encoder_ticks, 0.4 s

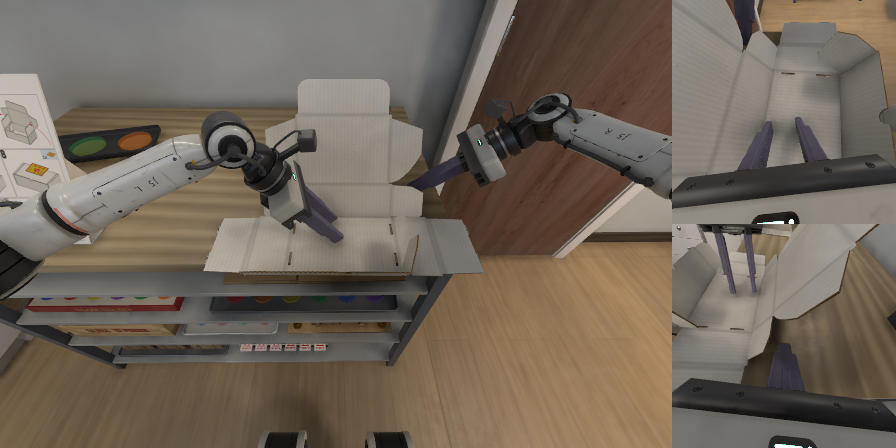R joints 81 42 -88 58 -46 69 -80, 601 -178 853, 7 74 -67, 99 -10 0, 0. L joints 68 33 -69 99 -99 69 -16, 495 7 839, 13 -53 -84, -97 -24 0, 42. Torso joints 276. Base. Head 0 49. Camera 146 0 1242, 66 0 -75, 0 -100 0
2967,2522,1052,2705,1520,2837,1137,0,2817,2422,1264,3177,924,2833,1869,42,276,0,0,2048,2049,2602

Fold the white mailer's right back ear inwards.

2962,2598,1036,2861,1502,2756,1198,1,2809,2416,1254,3167,917,2833,1861,42,274,0,0,2048,2050,2601
